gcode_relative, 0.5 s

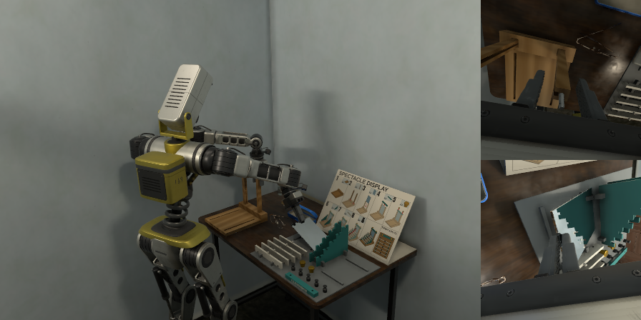R 449 -340 83, -24 -58 -78, -30 -72 63, 6. L 492 -87 211, 0 0 -100, -39 -92 0, 48. Base. Camera -1162 -1115 1018, 78 53 -33, 55 -84 -6

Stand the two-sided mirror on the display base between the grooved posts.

T1 G91 G1 X-2.3 Y-6.7 Z14.0 A1.1 B-0.6 C0.0 S0.2
T2 G91 G1 X0.0 Y0.2 Z19.0
